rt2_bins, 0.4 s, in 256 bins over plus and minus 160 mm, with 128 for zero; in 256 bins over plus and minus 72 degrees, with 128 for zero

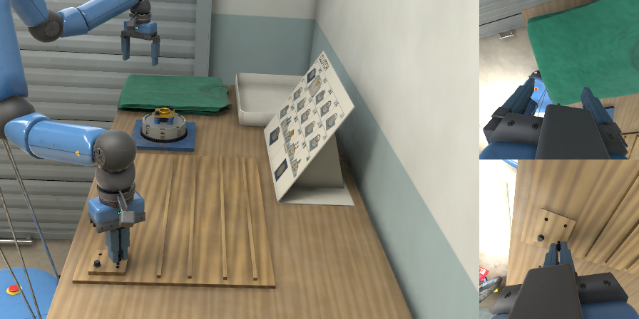R 262 -544 53, 0 0 -100, 99 16 0, 9. L 553 352 137, 0 0 -100, 72 -70 0, 94. Base. Camera 43 -1519 777, 38 80 -46, 91 -40 7

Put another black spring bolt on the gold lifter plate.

0 151 182 149 128 128 147 255 128 128 128 128 128 128 0 128 128 128
